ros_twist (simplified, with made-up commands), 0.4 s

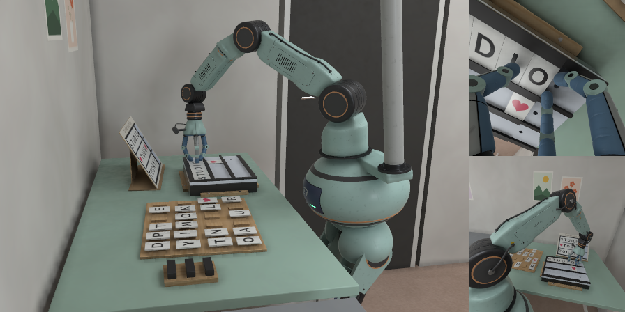R 393 -399 67, 1 13 -99, -3 -99 -13, 42, tips 0 -48 147, 17 10 147, -17 10 146. Base. Camera 612 1329 541, -20 -94 -26, -98 21 0

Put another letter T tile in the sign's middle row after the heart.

twist: {linear: {x: 0.004, y: 0.008, z: 0.033}, angular: {x: 0.00, y: 0.00, z: 0.00}}
gripper: {position: 0.042}
thumb: {thumb_x: 0.000, thumb_y: 0.000, thumb_z: 0.000}
index: {index_x: 0.000, index_y: 0.000, index_z: 0.000}
middle: {middle_x: 0.000, middle_y: 0.000, middle_z: 0.000}
cmd_vel: {linear: {x: 0.000, y: 0.000}, angular: {z: 0.000}}
